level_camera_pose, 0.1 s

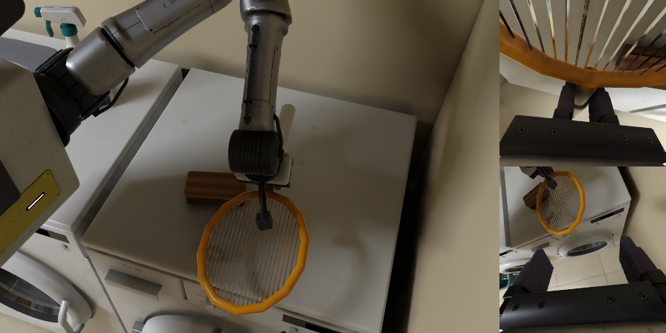R -3 594 190, 26 63 73, 88 16 -45, 94. L 37 750 597, 18 90 41, -97 10 22, 21. Base. Camera 846, 0 77 64, 100 0 0
R499649297526563573588516455094 L509688399518590541403510522021 B500500500

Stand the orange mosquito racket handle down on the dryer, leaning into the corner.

L509685400519590540402512519000
